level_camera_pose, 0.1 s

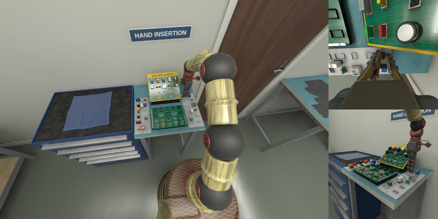R 171 785 672, 0 100 0, -14 0 99, 18. Camera 821, 0 84 55, 100 0 0
R543696418500600500486500599018

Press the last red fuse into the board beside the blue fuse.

R543697418500600500486500599000
